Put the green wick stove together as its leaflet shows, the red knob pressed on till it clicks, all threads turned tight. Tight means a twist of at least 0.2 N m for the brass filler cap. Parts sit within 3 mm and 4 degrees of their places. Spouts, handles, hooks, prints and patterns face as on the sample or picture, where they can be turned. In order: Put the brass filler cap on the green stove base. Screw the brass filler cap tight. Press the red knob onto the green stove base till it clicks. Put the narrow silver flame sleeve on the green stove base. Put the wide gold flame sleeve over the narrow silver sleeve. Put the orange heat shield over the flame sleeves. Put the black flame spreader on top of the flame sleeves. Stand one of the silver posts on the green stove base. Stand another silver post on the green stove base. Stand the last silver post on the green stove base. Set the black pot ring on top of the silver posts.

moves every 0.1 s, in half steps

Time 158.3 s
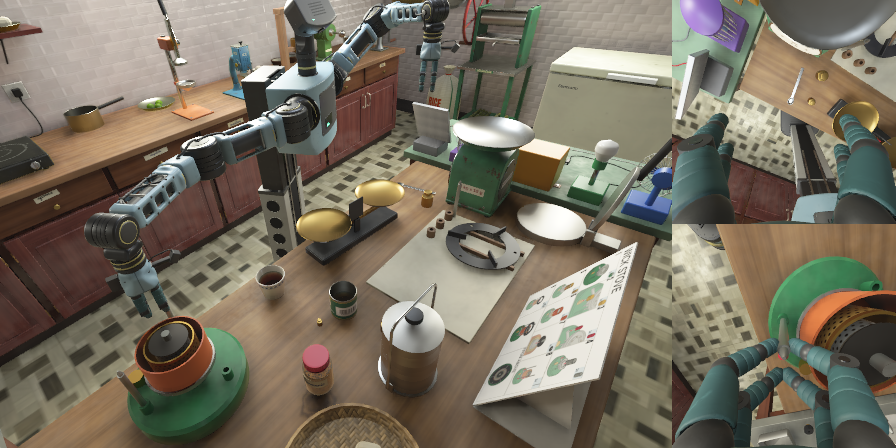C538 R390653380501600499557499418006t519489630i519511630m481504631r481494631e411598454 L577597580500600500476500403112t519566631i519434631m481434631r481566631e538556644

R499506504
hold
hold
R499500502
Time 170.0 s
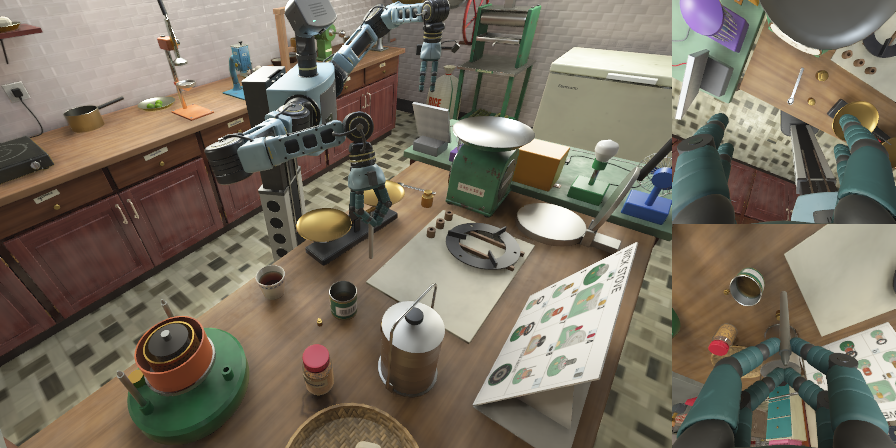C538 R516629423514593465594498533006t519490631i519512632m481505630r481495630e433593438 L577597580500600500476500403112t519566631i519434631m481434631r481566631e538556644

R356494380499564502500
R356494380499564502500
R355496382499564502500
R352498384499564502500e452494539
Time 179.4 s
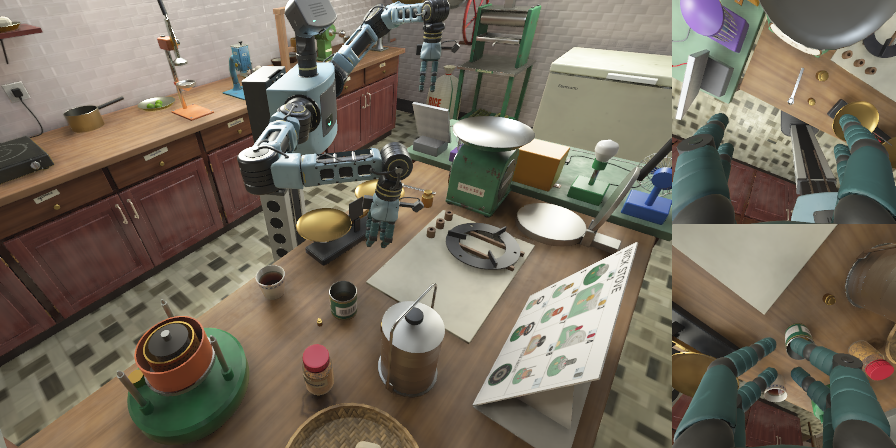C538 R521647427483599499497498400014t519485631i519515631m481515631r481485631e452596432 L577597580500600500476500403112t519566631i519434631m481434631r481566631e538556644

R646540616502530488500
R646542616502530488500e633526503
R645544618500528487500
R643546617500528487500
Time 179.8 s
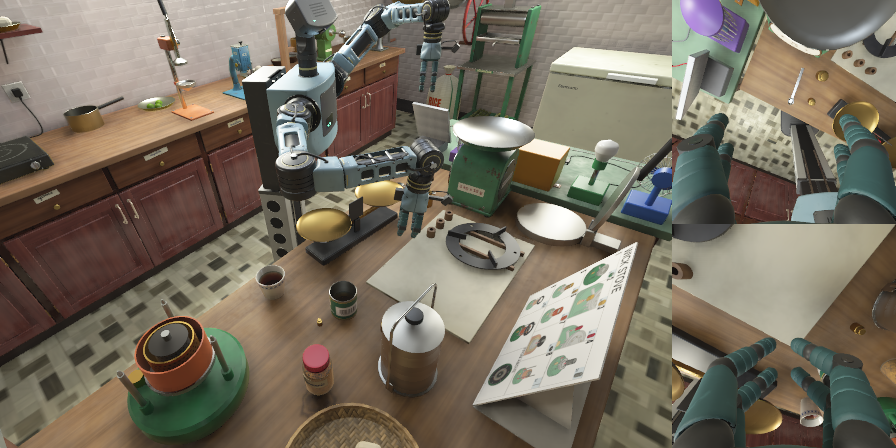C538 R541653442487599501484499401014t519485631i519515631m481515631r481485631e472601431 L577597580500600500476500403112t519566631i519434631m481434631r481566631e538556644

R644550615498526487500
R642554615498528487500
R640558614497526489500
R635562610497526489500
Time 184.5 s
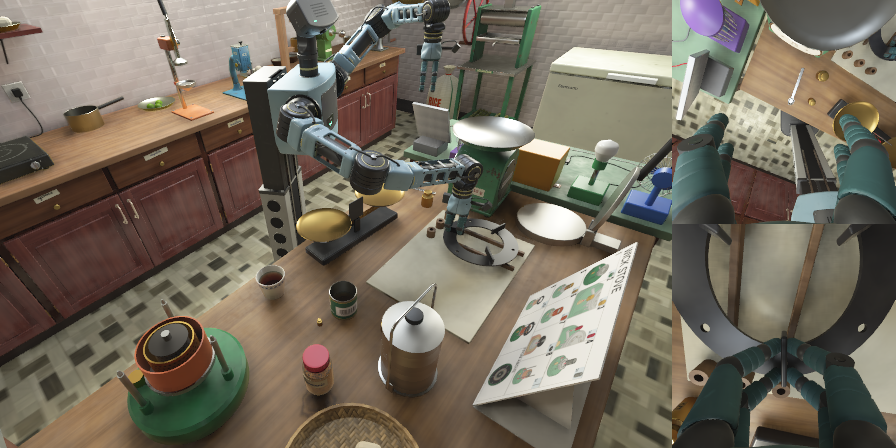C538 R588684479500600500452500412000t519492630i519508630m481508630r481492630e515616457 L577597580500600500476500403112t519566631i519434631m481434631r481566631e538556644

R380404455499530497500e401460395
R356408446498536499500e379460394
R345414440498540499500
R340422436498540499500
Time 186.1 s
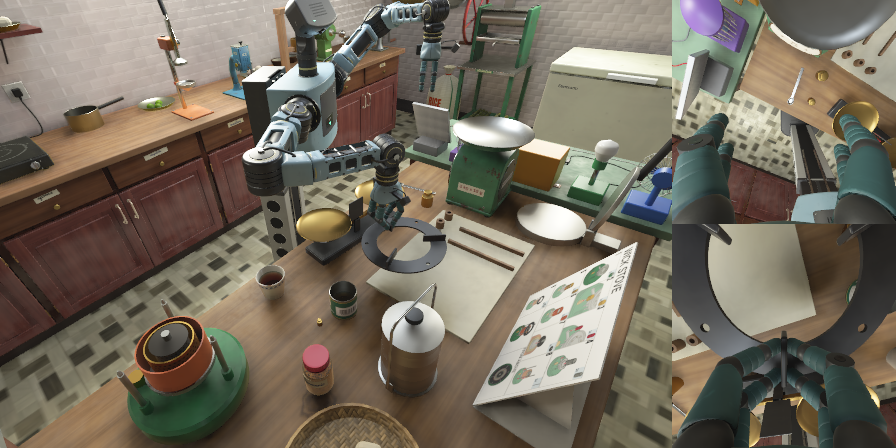C538 R527654452501600499413500450000t519492630i519508630m481508630r481492630e453597431 L577597580500600500476500403112t519566631i519434631m481434631r481566631e538556644

R464488487498510499500e470396516
R441478475496516501500e458334539
R405462457494524500500e428288574
R374448441491530501500e410286605
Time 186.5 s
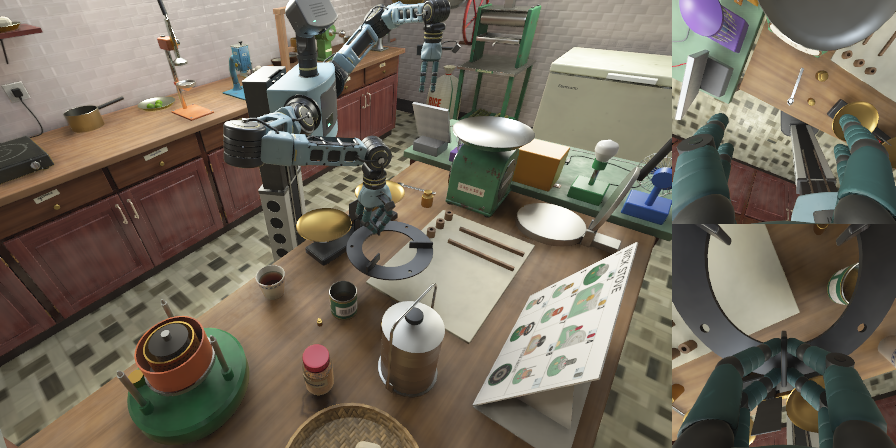C538 R516651446501600499408500460000t519492630i519508630m481508630r481492630e444581435 L577597579500600500476500403112t519566631i519434631m481434631r481566631e538556644

R356444431494536500500
R345446419496542499500
R342450410496546499500e389444618
R341454405496546499500e386496602
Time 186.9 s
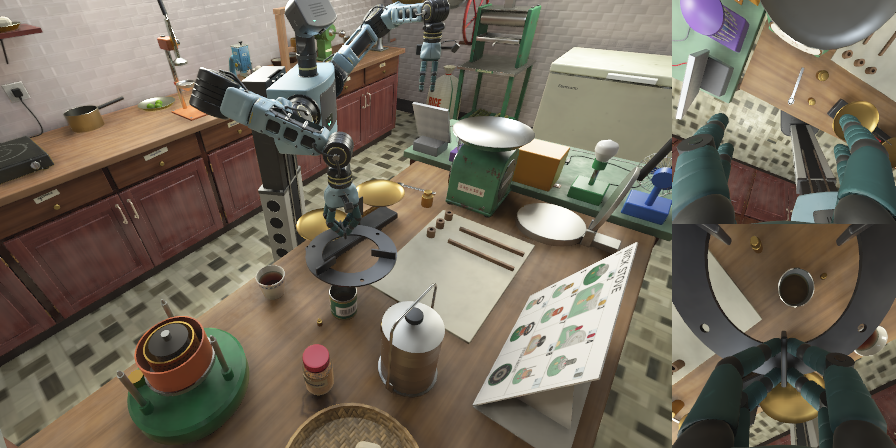C538 R497644436500600497403500477000t519492630i519508630m481508630r481492630e428559454 L577597580500600500476500403112t519566631i519434631m481434631r481566631e538556644

R341456405498546499500e388542582
R342460403498546499500e397568566
R342464403498546499500e416574553
R343470401497546501500e433578538
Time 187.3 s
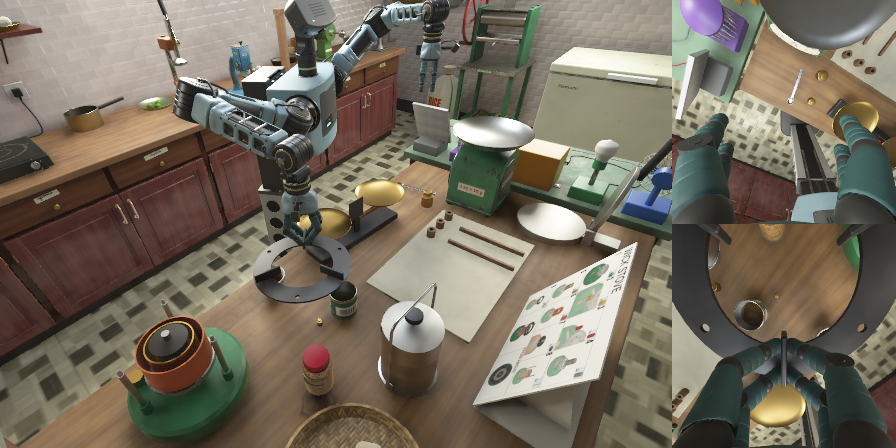C538 R470637418501600496400501504000t519492630i519508630m481508630r481492630e412566466 L577597580500600500476500403112t519566631i519434631m481434631r481566631e538556644

R343472399497546501500e450574526
R346476398499544502500e470558509
R348480397499544502500e485538500
R354484399499544502500
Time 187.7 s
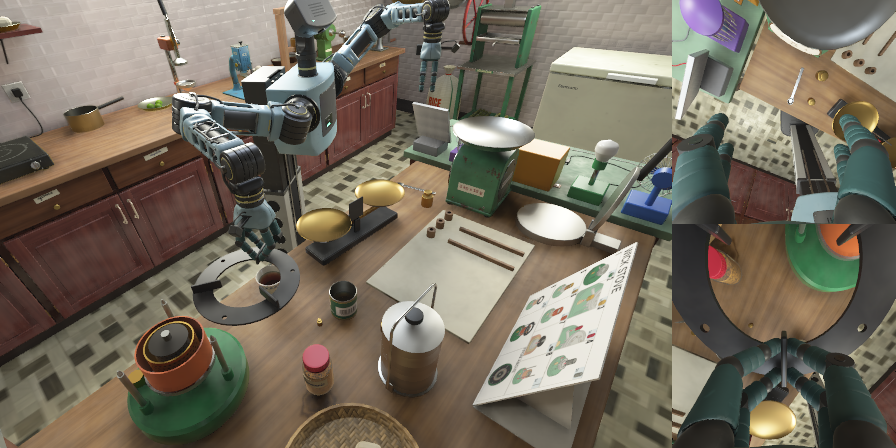C538 R447633402500600496404501527000t519492630i519508630m481508630r481492630e406576468 L577597579500600500476500403112t519566631i519434631m481434631r481566631e538556644

R363488402497542503500
R376494410497538503500
R388500416497534503500
R404508427497528503500
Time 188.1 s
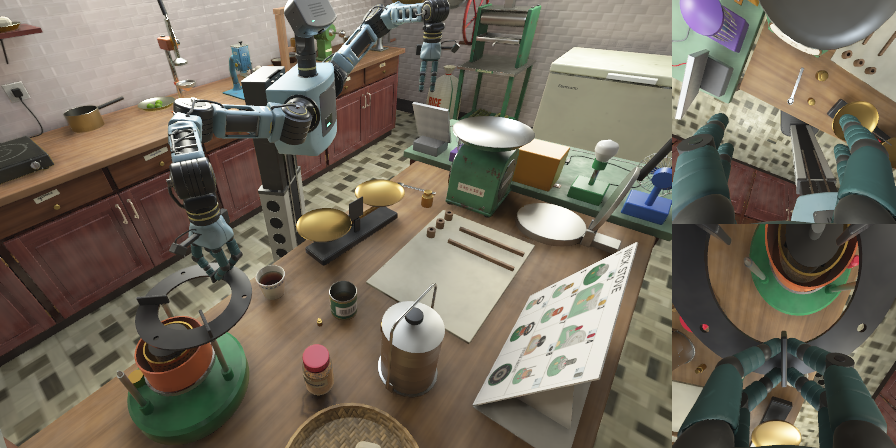C538 R431632389499600496410500544000t519492630i519508630m481508630r481492630e408577464 L577597579500600500476500403112t519566631i519434631m481434631r481566631e538556644

R417514438497524503500
R434522450497520503500
R448530460497516503500
R462534473497512501500
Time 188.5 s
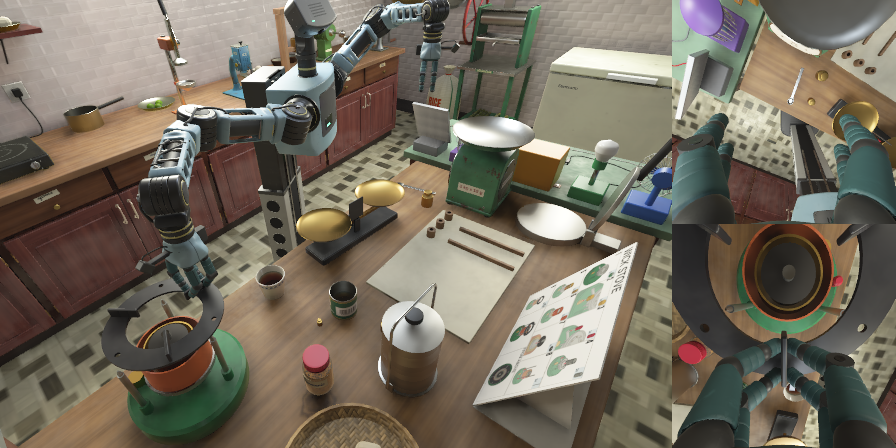C538 R419636379497600496416500555000t519492630i519508630m481508630r481492630e411580458 L577597579500600500476500403112t519566631i519434631m481434631r481566631e538556644

R476538484497508501500
R487530494
hold
hold
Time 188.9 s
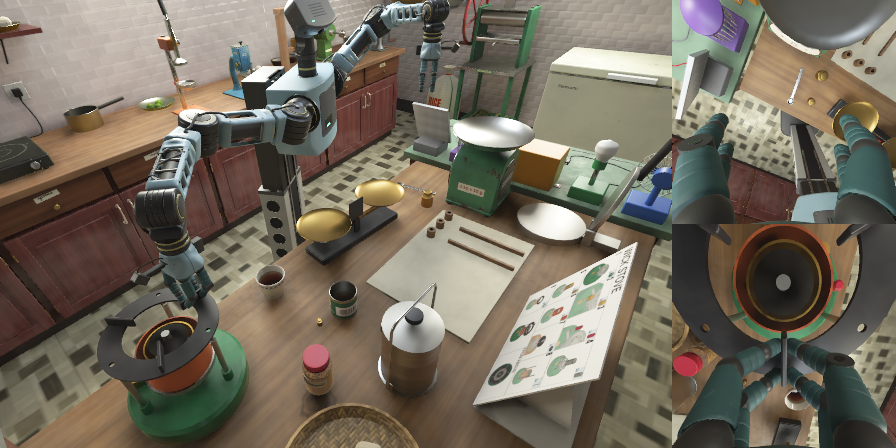C538 R417640377497600496418500557000t519492630i519508630m481508630r481492630e412582456 L577597579500600500476500403112t519566631i519434631m481434631r481566631e538556644

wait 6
R499496504i500466474r500533476
hold
hold
R499498504
R499502504500500500500
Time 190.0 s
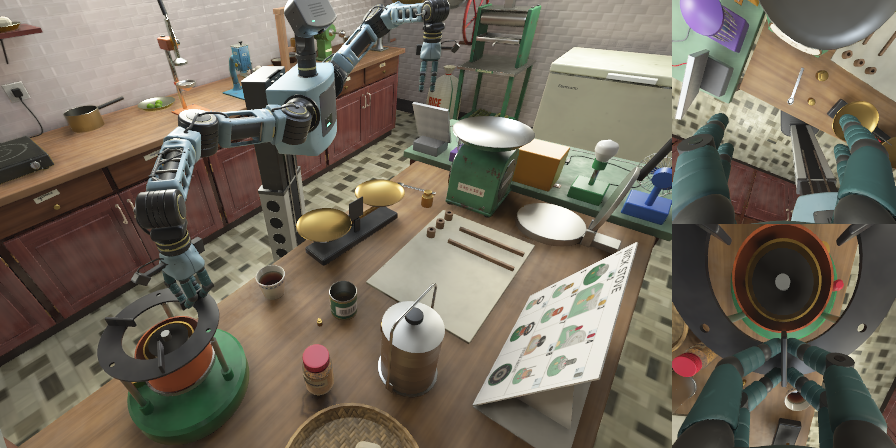C538 R416640377497600496418500557000t519492630i519508630m481508630r481492630e412582456 L577597579500600500476500403112t519566631i519434631m481434631r481566631e538556644

R499506504503500499500
R499508502
R501510503503500497500
R501510503
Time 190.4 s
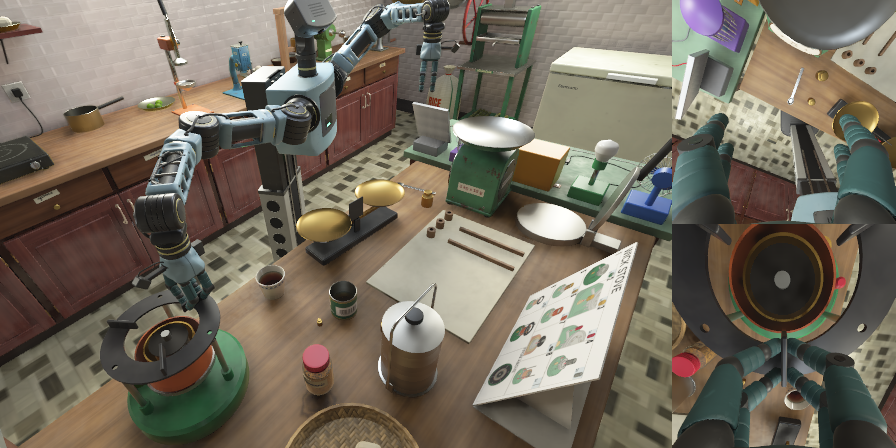C538 R417642377498600498418500557000t519492630i519508630m481508630r481492630e412583455 L577597579500600500476500403112t519566631i519434631m481434631r481566631e538556644

R501510503
R499510504
R499510504
R499510504
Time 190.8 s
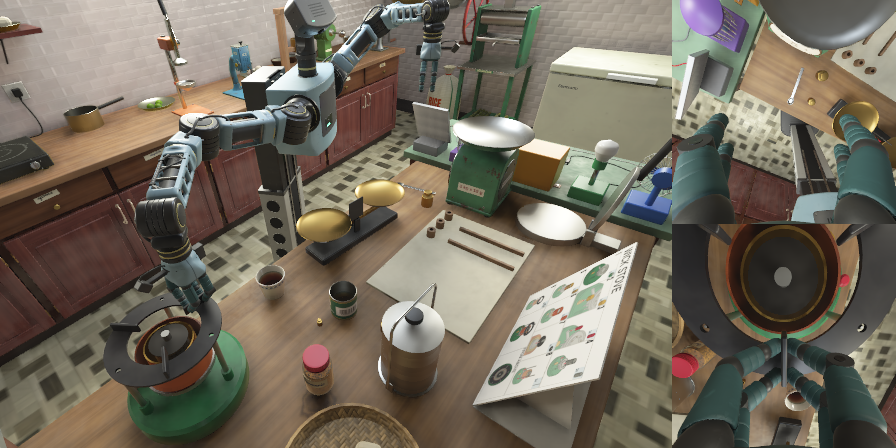C538 R417644377499600498418500557000t519492630i519508630m481508630r481492630e413584455 L577597579500600500476500403112t519566631i519434631m481434631r481566631e538556644

R499510502
R499510502
R497510501
hold
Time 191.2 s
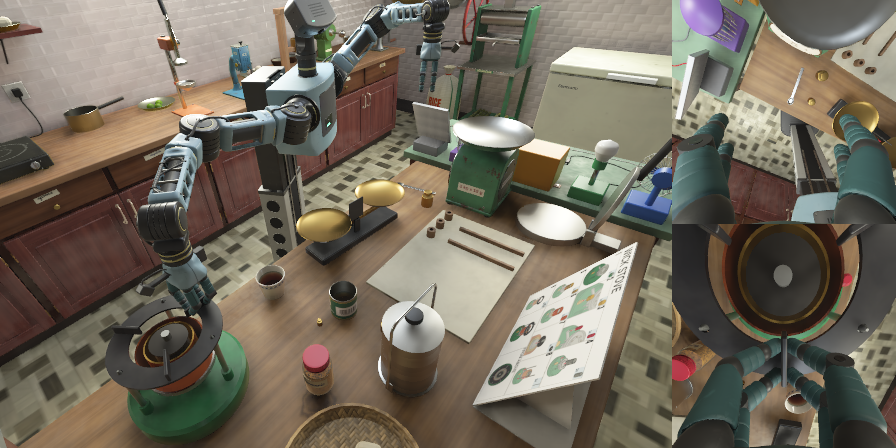C538 R417647377499600498418500557000t519492630i519508630m481508630r481492630e413585455 L577597579500600500476500403112t519566631i519434631m481434631r481566631e538556644

hold
R499498504
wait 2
Rt500521488i500468478m500468478r500530480
R499498502500502500500t500510496i500484492m500484492r500515493
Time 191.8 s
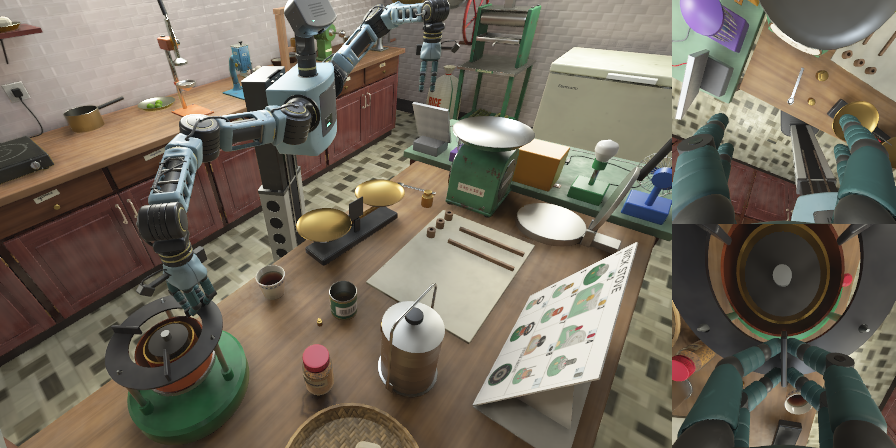C538 R417647377499600498418500557000t519492630i519508630m481508630r481492630e412585455 L577597579500600500476500403112t519566631i519434631m481434631r481566631e538556644

Rt500499500i500501500m500501500r500499500
R499494502t500498500i500503500m500503500r500497500
R499484502t500496500i500504500m500504500r500496500
R499472502t500496500i500503500m500503500r500496500
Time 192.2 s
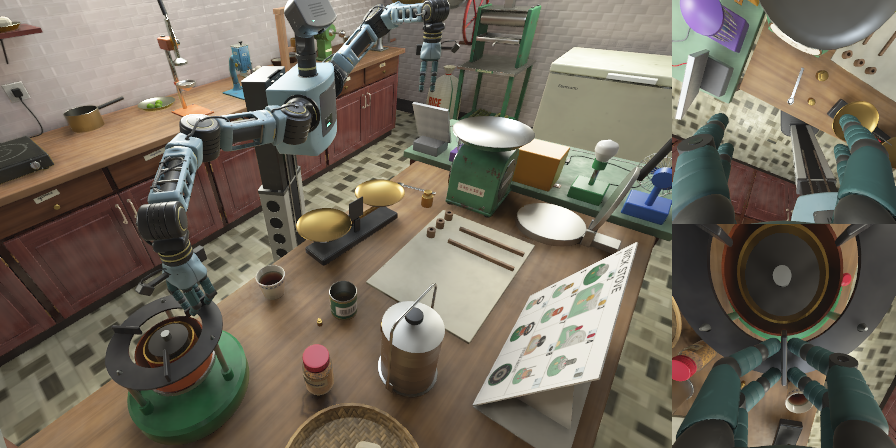C538 R417646377499600498418500558007t519489631i519512631m481511631r481488631e413585454 L577597579500600500476500403112t519566631i519434631m481434631r481566631e538556644

R498450506r500498500
R500432513t500498500i500502500m500503500r500498500
R505422529t500498500i500502500r500498500
R511422550i500502500m500502500
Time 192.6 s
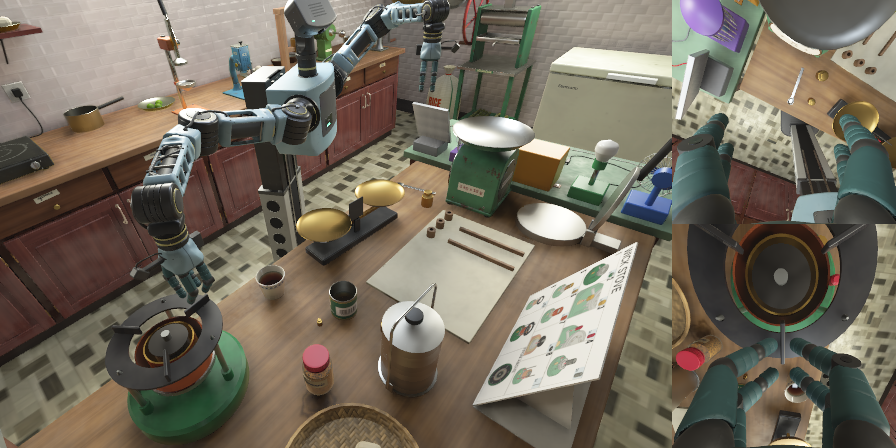C538 R417636379499600498418500558012t519485631i519514631m481514631r481486631e412582456 L577597579500600500476500403112t519566631i519434631m481434631r481566631e538556644

R515430572
R518440588
R518456581m500501500e462500561
R513470565e465530543
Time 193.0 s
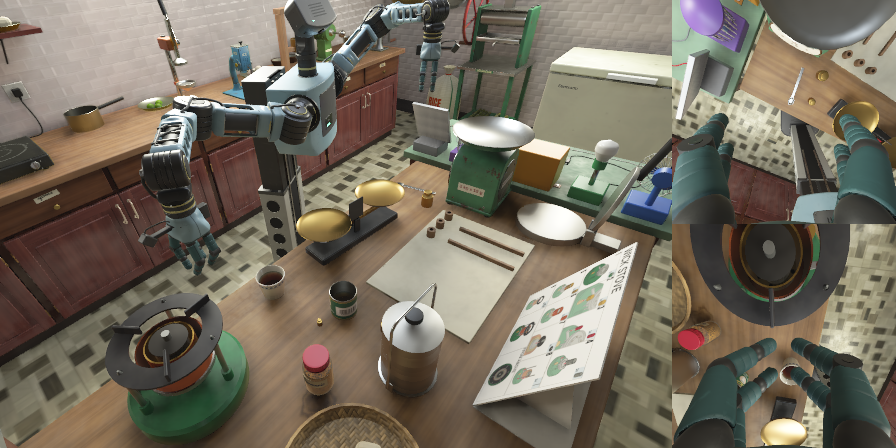C538 R420627391498600497418500558014t519485631i519515631m481515631r481485631e407577466 L577597580500600500476500403112t519566631i519434631m481434631r481566631e538556644

R506482540e476538522
R502492520
hold
hold
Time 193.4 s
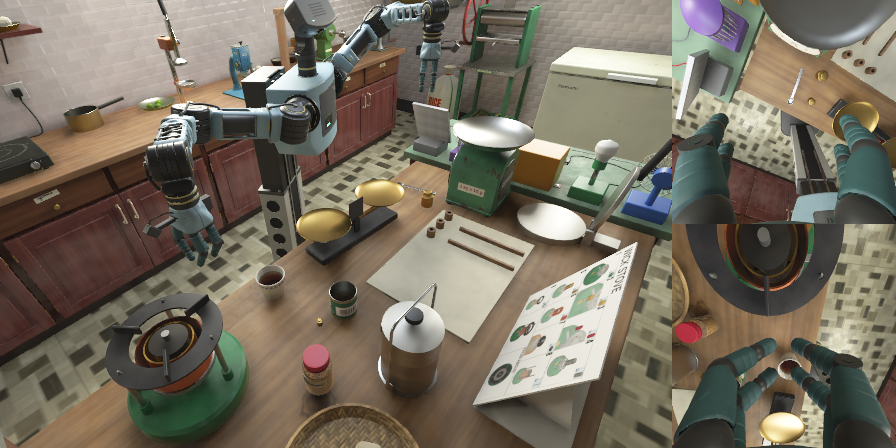C538 R421626394499600498418500558014t519485631i519515631m481516631r481485631e404581469 L577597579500600500476500403112t519566631i519434631m481434631r481566631e538556644

hold
hold
hold
hold
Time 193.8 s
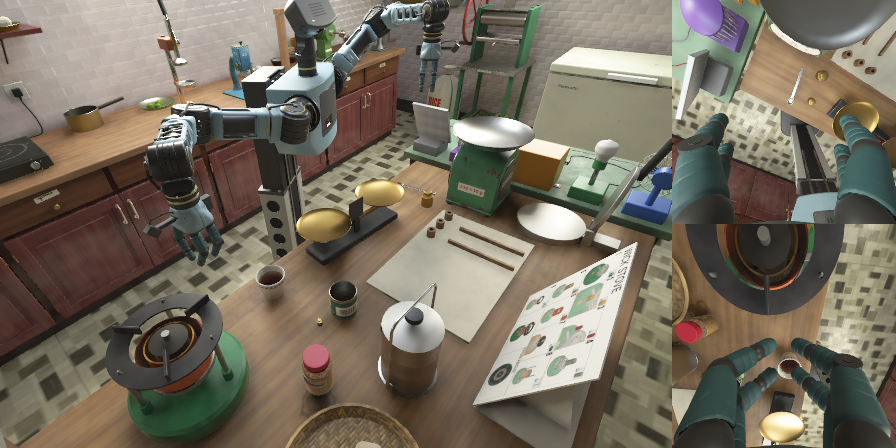C538 R421626394499600498418500558014t519485631i519515631m481516631r481485631e404582469 L577597580500600500476500403112t519566631i519434631m481434631r481566631e538556644

hold
hold
hold
hold
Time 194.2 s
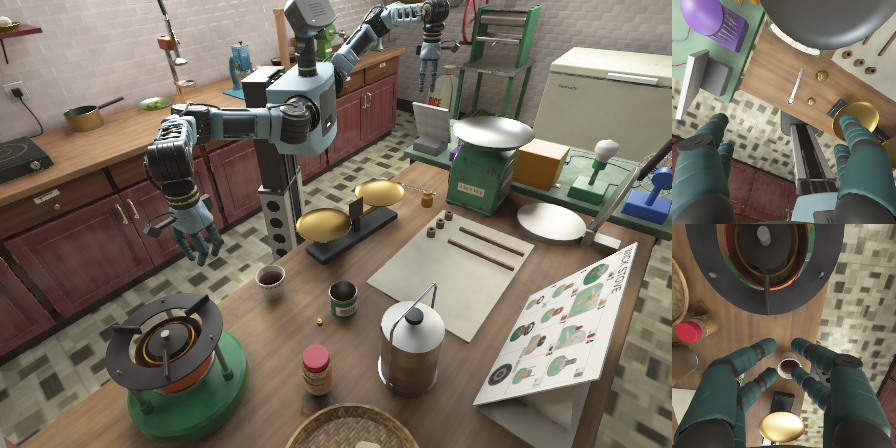C538 R421626394499600498418500558014t519485631i519515631m481516631r481485631e404582469 L577597579500600500476500403112t519566631i519434631m481434631r481566631e538556644

done
